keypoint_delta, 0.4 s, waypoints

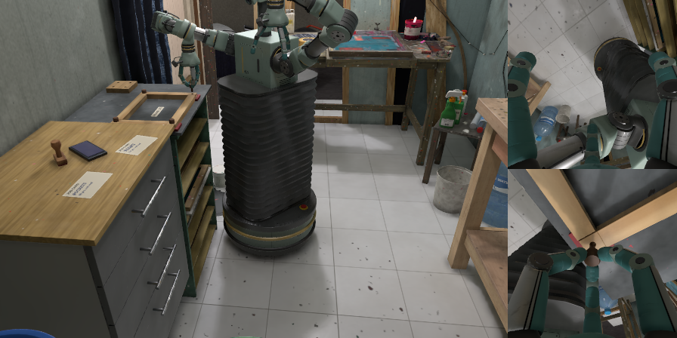R -298 608 1809, -1 100 0, -39 -1 92, 15, tips 0 -16 145, 14 8 145, -12 7 145. L 69 389 1511, 0 100 0, -99 0 15, 142, tips 0 82 147, 71 -41 147, -71 -41 147. Base. Camera 1599, -1 51 86, 100 2 0

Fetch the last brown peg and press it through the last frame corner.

R498508499494500515506500489t500520488i475485482m523486484 L500500499500500502500500502 B500500500
